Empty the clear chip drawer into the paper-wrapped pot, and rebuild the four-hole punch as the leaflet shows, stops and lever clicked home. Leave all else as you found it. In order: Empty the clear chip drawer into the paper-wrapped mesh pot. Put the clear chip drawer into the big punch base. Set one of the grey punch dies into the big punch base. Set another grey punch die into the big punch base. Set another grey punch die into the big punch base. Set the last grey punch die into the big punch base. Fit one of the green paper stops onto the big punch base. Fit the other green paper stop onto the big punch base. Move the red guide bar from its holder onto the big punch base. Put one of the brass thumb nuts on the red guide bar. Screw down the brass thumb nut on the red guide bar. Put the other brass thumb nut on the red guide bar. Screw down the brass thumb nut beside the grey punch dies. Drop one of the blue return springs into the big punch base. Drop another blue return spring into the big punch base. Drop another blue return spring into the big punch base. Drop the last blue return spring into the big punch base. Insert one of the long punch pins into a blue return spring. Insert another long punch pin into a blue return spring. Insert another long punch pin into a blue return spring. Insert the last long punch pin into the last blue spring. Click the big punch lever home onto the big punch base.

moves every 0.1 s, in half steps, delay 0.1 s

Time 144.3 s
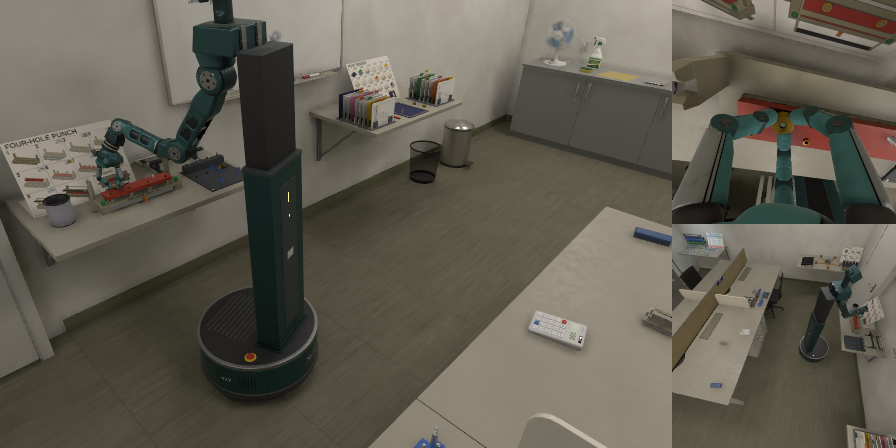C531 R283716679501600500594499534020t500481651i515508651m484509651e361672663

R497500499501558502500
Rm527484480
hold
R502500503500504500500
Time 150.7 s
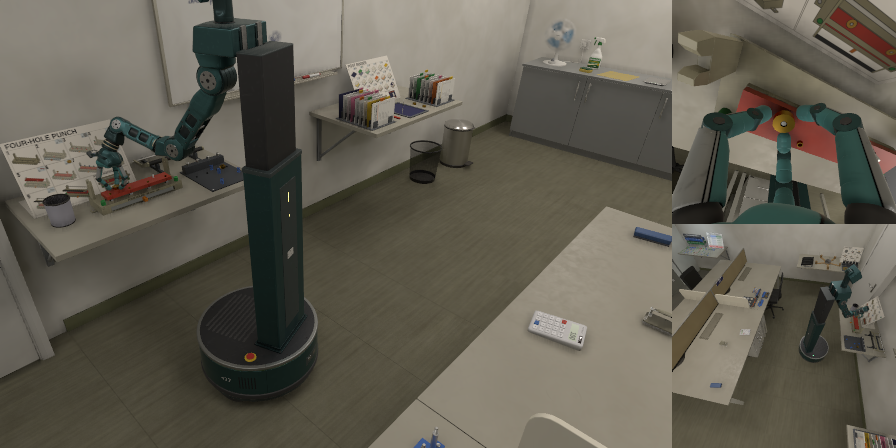C531 R282715678500600500574500567036t500473652i523513653m477513652e357668667

R506478501
R514462507500504500500
R539464527500516500500
R567478545499530498500
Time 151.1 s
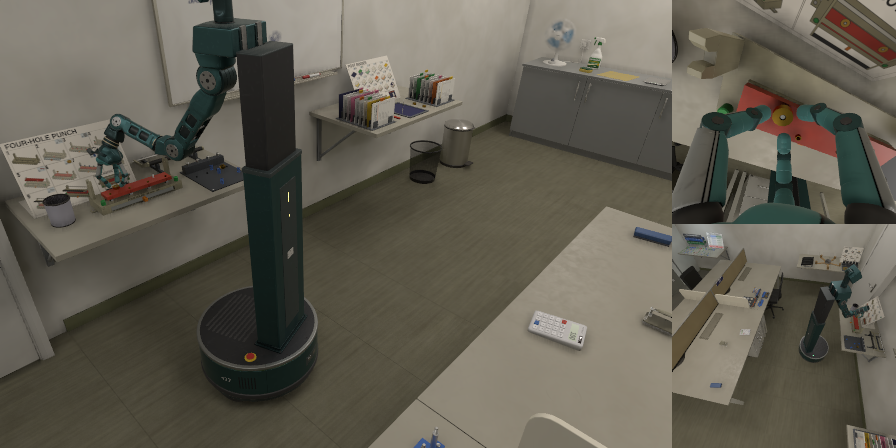C531 R286710681499600500577500564036t500473652i523513653m477513652e359669668

R586492557499538498500
R591502561500540500500
R592508562500540500500
R592508562500540500500t500502500i498499499m501499500
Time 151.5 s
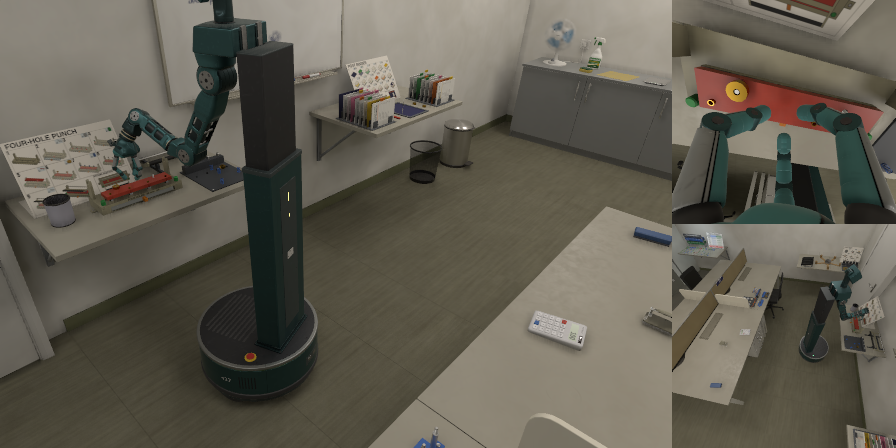C531 R302709691499600500590501544036t500473652i523513653m477513652e373676668

R592506562501540497500t500503499i495497498m503498499
R593506564501540497500t500510496i486492494m512493495
R590508566501540497500t500501500i499499500m501499500
R588508567500540500500t500507498i492496497m508495497
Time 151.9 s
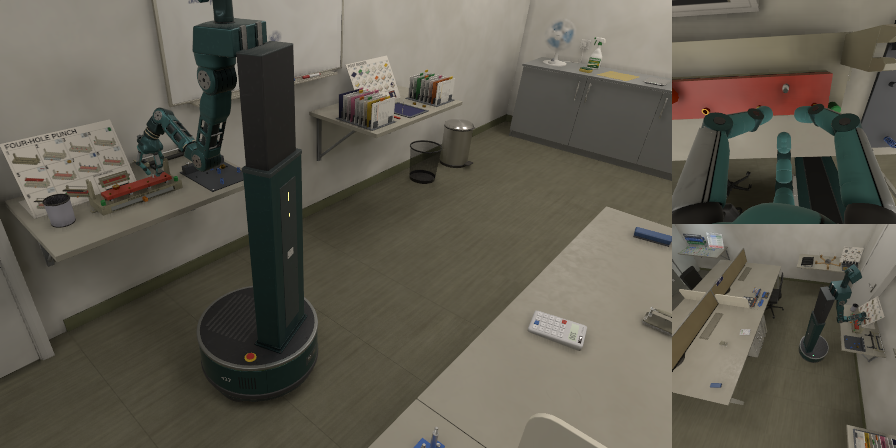C531 R323711706500600500599500513020t500480650i514508649m484509649e385680667

R584506572502540499500t500496502i506504503m495503503
R582506576502540499500
R577506579502540499500
R573508581500540500500t500498501
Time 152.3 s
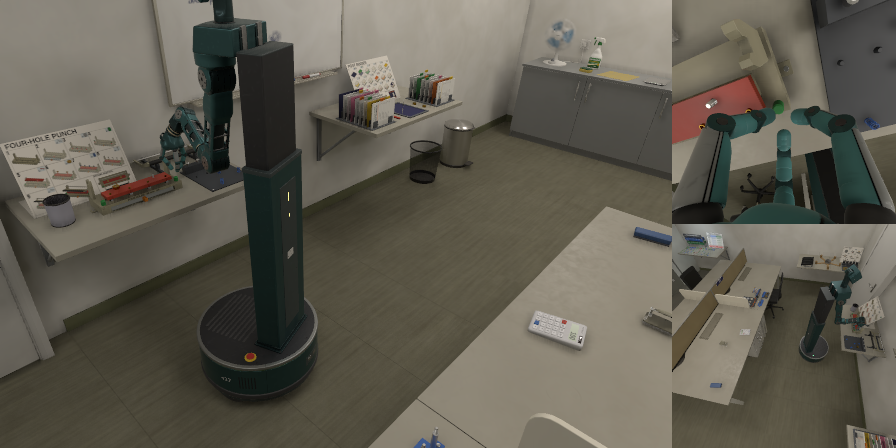C531 R340712721499600500599501484029t500477652i519511652m480511652e391681668

R569508586499540498500
R567506590501542497500
R565506591502540499500
R563506591502540499500
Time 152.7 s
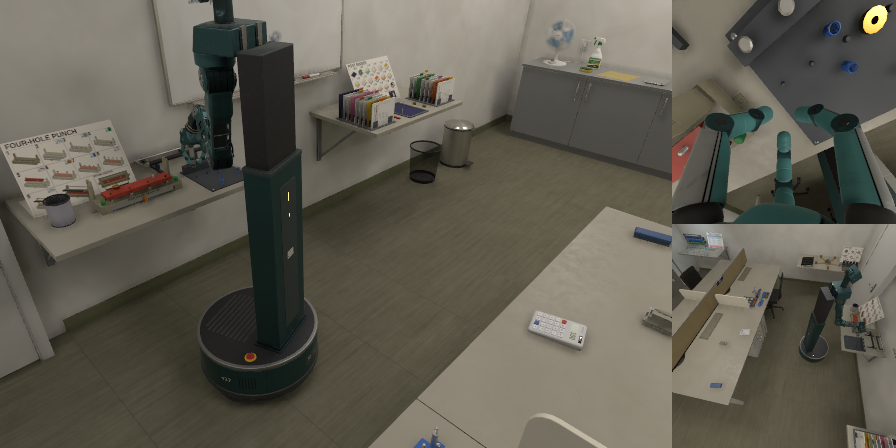C531 R353713739500600499590500457030t500476652i520512652m480512652e393680675

R564506592502540499500
R562506589502538499500
R559514585502538499500
R553524575502536499500
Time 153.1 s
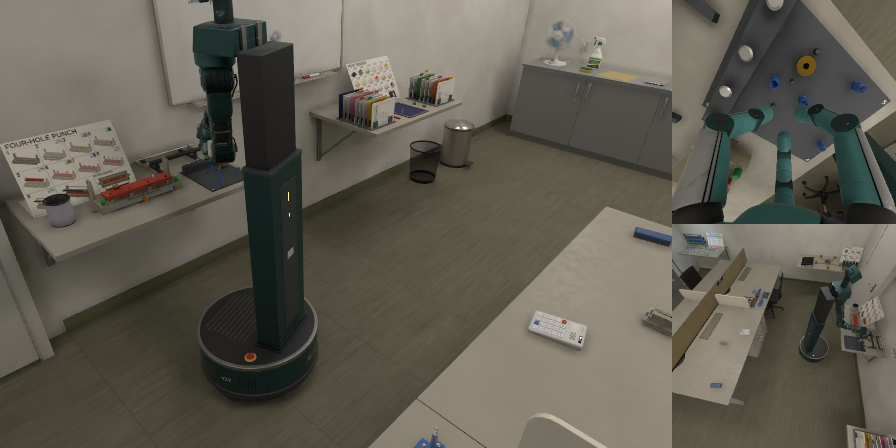C531 R365715755500600499577500436030t500476652i520512652m480512652e395676685

R534534549502524499500
R516536521
R503526505
hold
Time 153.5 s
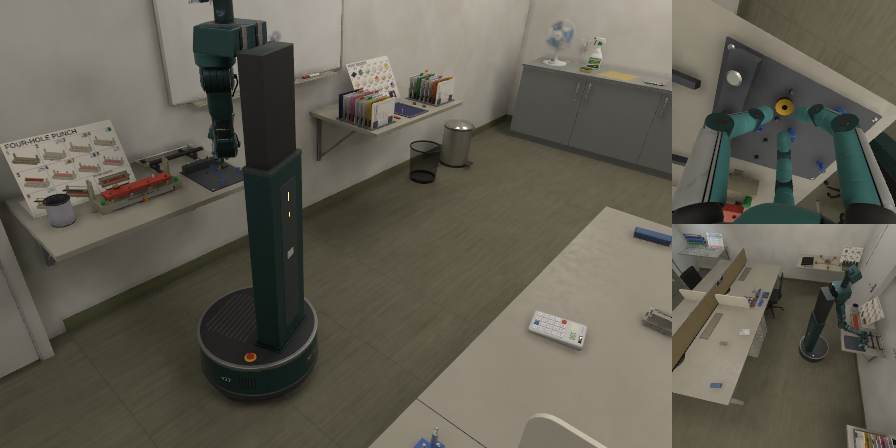C531 R371721764500600500567500426031t500476652i520512652m480512652e396675688

hold
hold
hold
hold
hold
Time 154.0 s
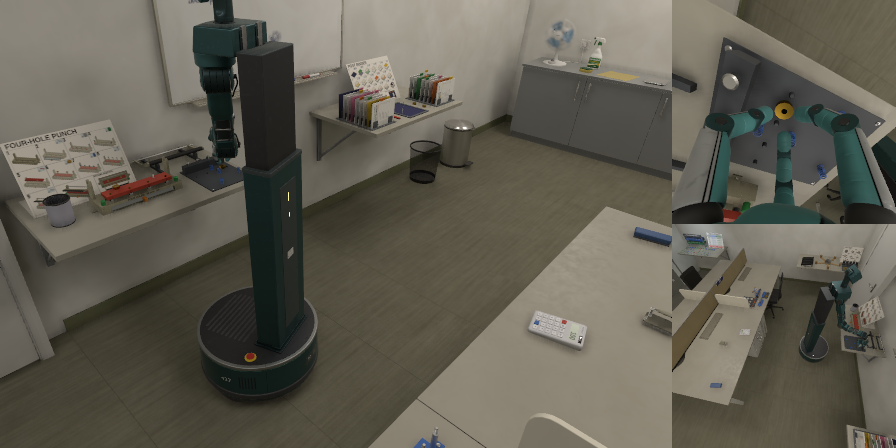C531 R371722764500600500567500426031t500476652i520512652m480512652e396675687

hold
R500502500
R497502499
hold
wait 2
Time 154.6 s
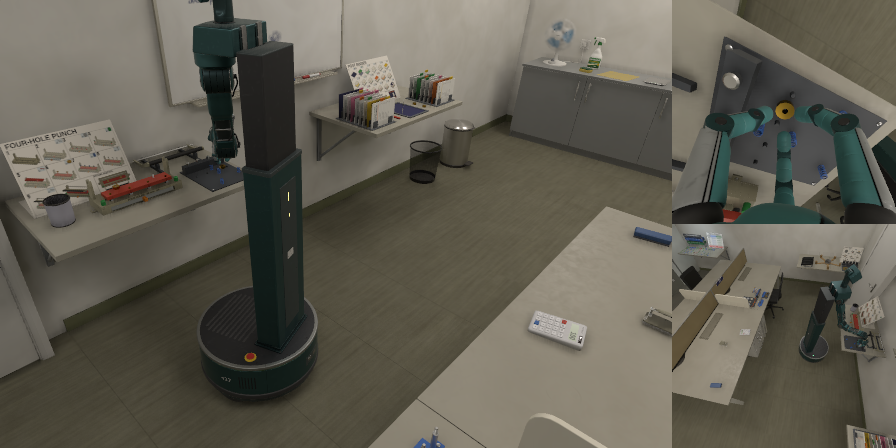C531 R371722764500600500567500426031t500476652i520512652m480512652e396675687

R502516499
R502530499
R502538499
R500532500
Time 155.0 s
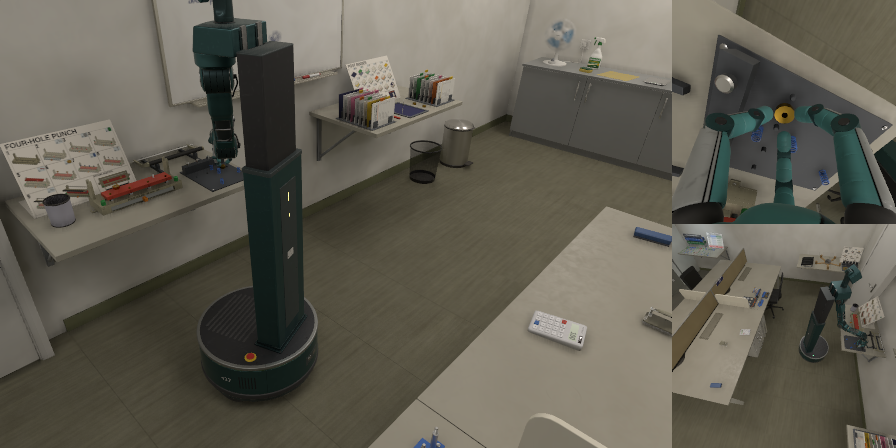C531 R371728764500600500567500426031t500476652i520512652m480512652e396675687

R500522500
hold
hold
Rt500502500i498499500m502499500
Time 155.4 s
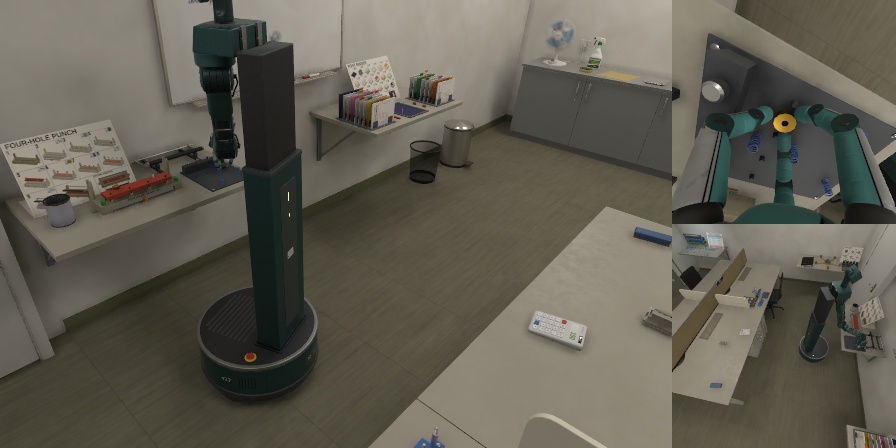C531 R371730764500600500567500426030t500476652i520512652m480512652e396676686

Rt500505500i496498500m504498500
hold
Rt500505500i496498500m504498500
Rt500501500i499499500m501499500
Rt500504498i494496497m506496497
Rt500508496i489493494m512493494
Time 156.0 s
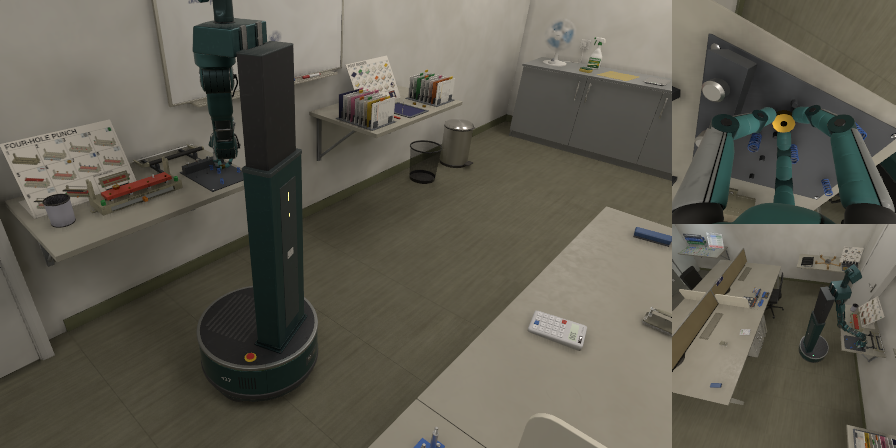C531 R371730764500600500567500426024t500480653i518510653m482510653e396676686

Rt500511494i486492492m514492492
R499496498t500510495i487493493
R498480497
R495462492500498500500i488493494
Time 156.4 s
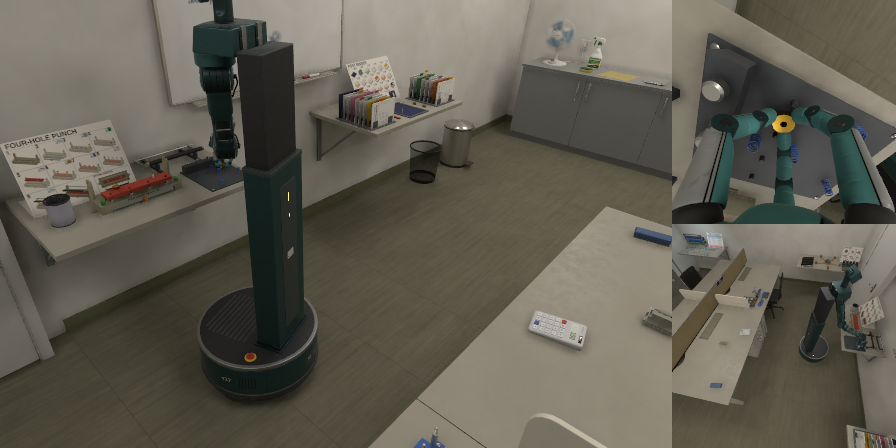C531 R371728764500600500567500426021t500481652i517510652m483510652e396676686

R483454477500488500500
R471456459500476500500
R457462440500468500500
R447468425498464501500
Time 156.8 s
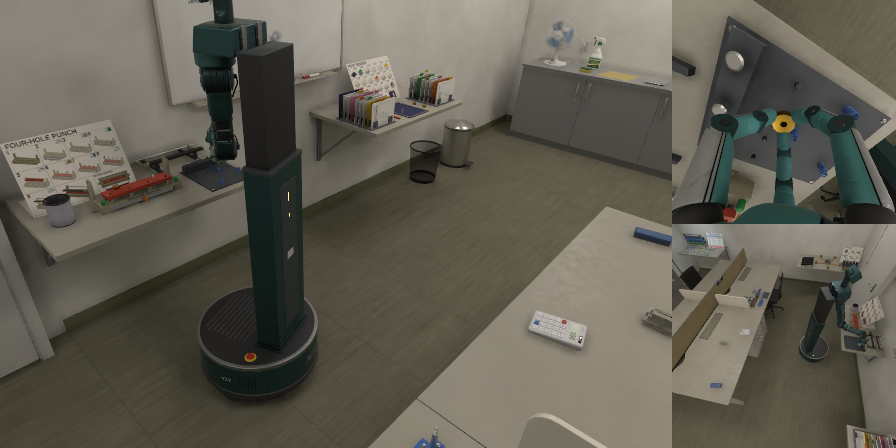C531 R367720758500600501575500434021t500481652i517510652m483510652e395677682

R444476420498464501500
R444480420498464501500
R445484421499464498500
R445484421499462498500
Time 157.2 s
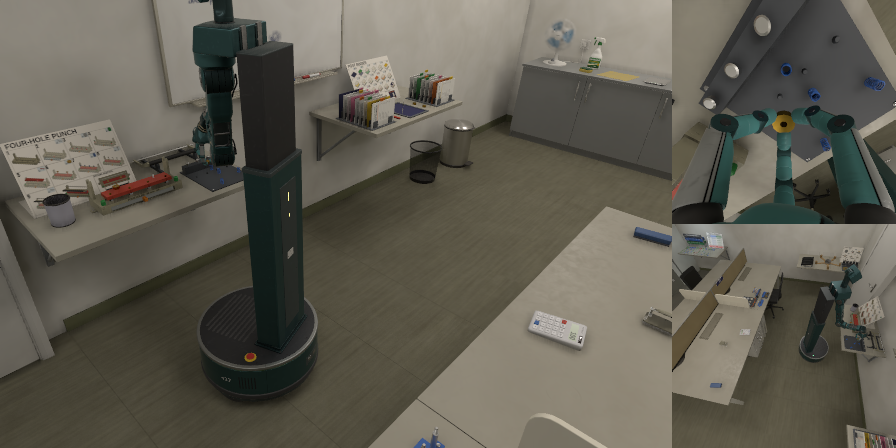C531 R354715740500600501591500458021t500481652i517510652m483510652e393680675

R445486421498462501500
R443484422498462501500
R443484425498462501500
R439484430500462500500
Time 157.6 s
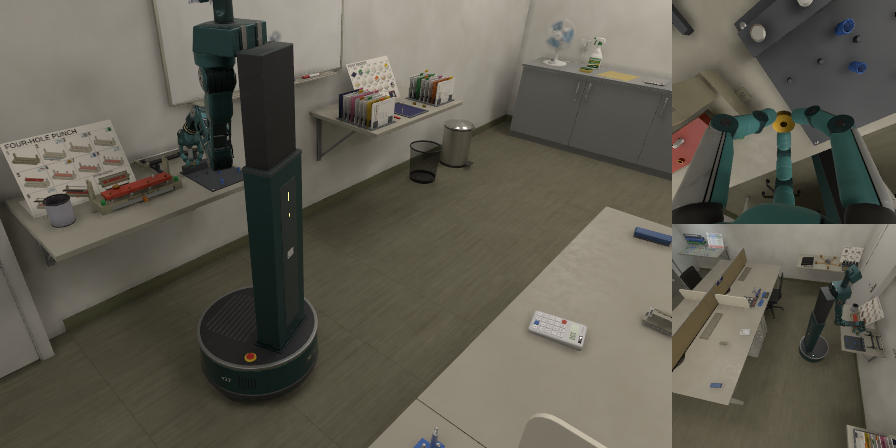C531 R342712724500600501599500484021t500481652i517510652m483510652e392681669

R432484439498464501500
R426484448498464501500
R418484457498462501500
R414486465500462500500
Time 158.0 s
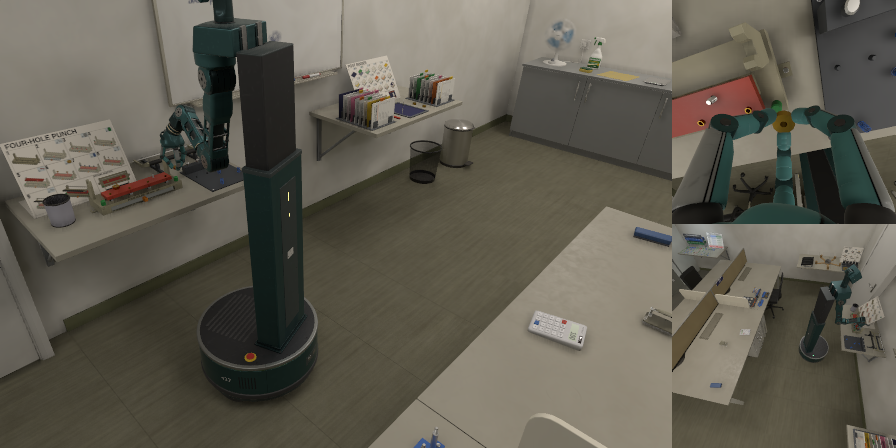C531 R328709713500600500599500511021t500481652i517510652m483510652e385680670

R411488472500464500500
R416492476498468501500
R442504483498478501500
R470518491498486501500
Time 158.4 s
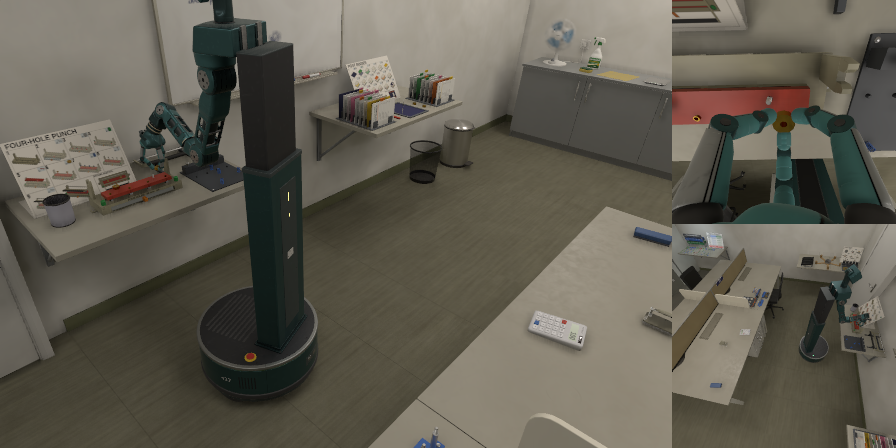C531 R311708707500600500595500533021t500481652i517510652m483510652e375675674

R492518498
R497508499
R500502500501500502500
hold
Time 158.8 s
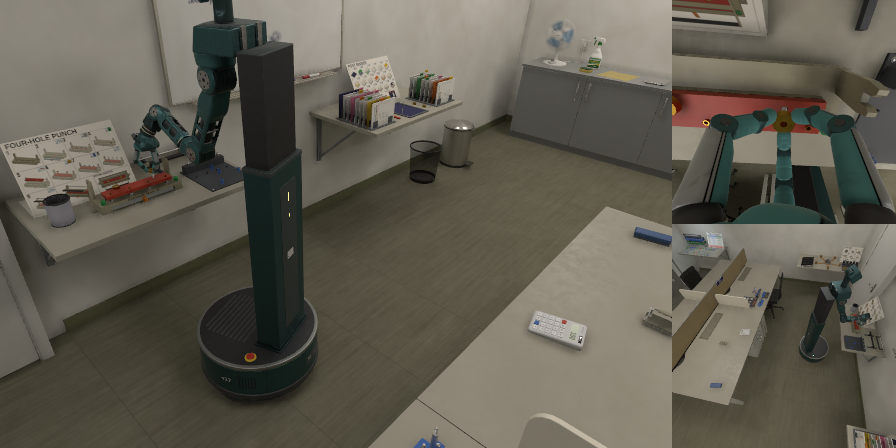C531 R310710707500600500594500535021t500481652i517510652m483510652e374675674

hold
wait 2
R500502500
R499506503
R499510503
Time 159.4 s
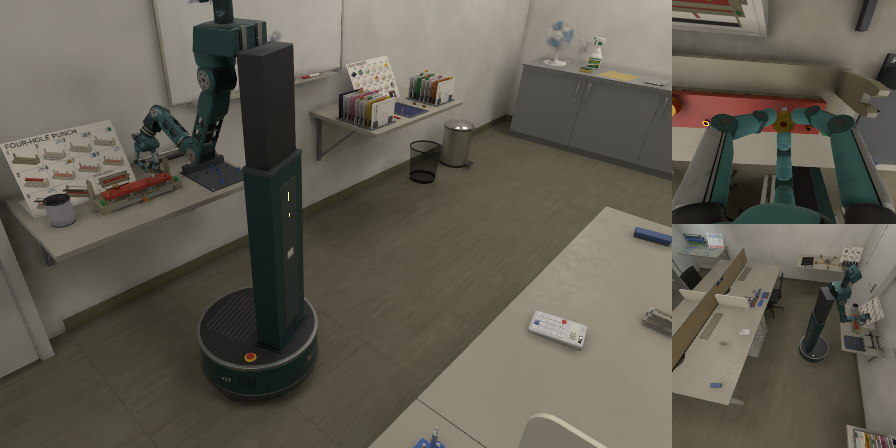C531 R310710707500600500594500535021t500481652i517510652m483510652e375675674

R501510502
R500510500
R500510500
R500512500
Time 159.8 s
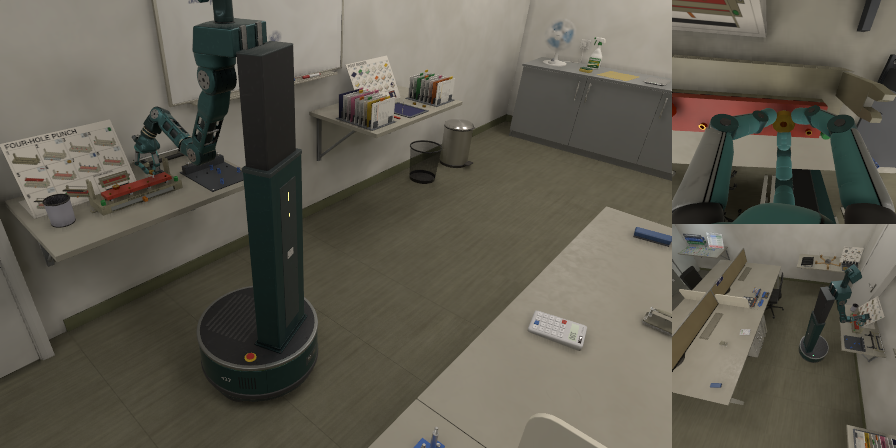C531 R310713708500600500594500535021t500481652i517510652m483510652e375676674

R500512500
R500510500
hold
hold
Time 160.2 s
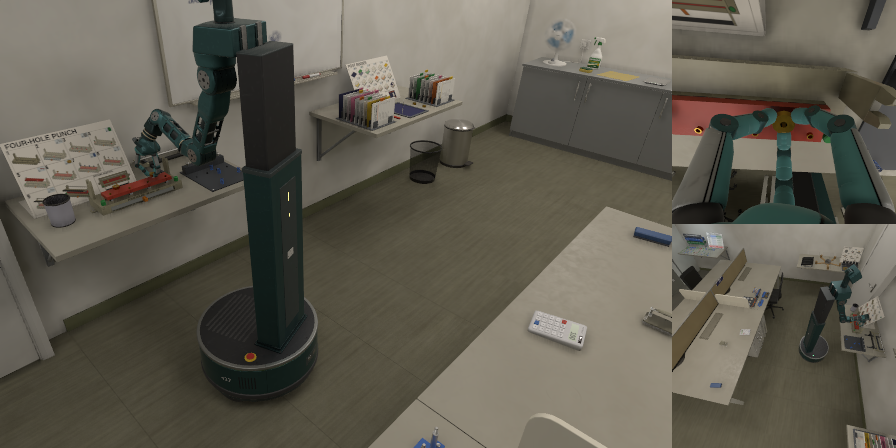C531 R310714707500600500594500535021t500481652i517510652m483510652e375676673

Rt500507497i491495496m510494495
Rt500502499i497498499m503498499
Rt500499500i501500500m499500500
Rt500499500i501501500
Rt500498500i502501500m499501500
Rt500498500i502501500m498501500
Rt500496500i503502500m497502500
